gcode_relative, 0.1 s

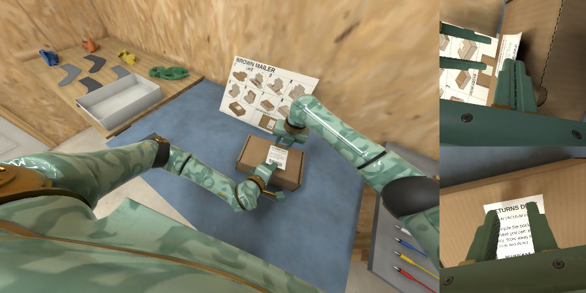R 567 -74 114, 13 0 -99, -3 -100 -1, 32. L 464 -64 96, 87 -39 -29, -31 1 -95, 0. Base. Camera 129 28 600, 55 22 -80, 37 -93 0

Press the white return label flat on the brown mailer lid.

T1 G91 G1 X0.3 Y1.0 Z-7.5
T2 G91 G1 X0.0 Y0.0 Z0.0 A0.0 B0.0 C0.0 S0.0
